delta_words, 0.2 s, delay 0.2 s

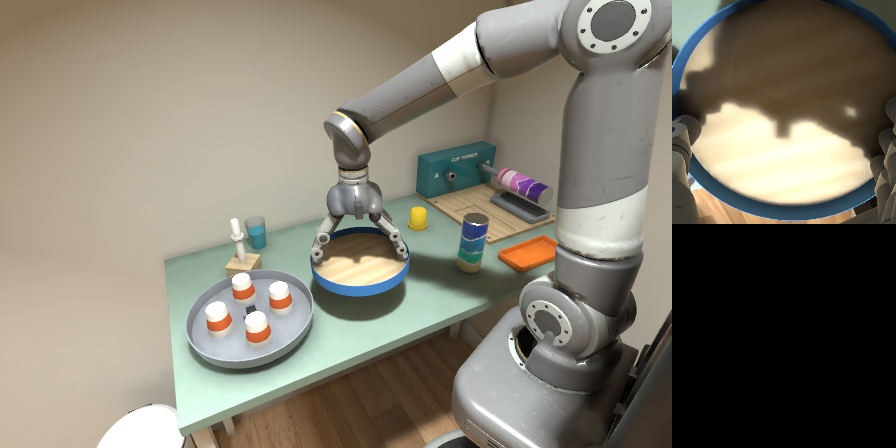R 22 482 673, 1 100 0, 99 -1 12, 152, tips 0 -88 176, 30 96 175, 0 98 174, -30 97 174. Base. Camera 614, -3 52 85, 100 5 0

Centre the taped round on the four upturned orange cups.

R left 93 up 3 near 33 tipaway 0t500462476i500536474m500500500r500522487 B500500500
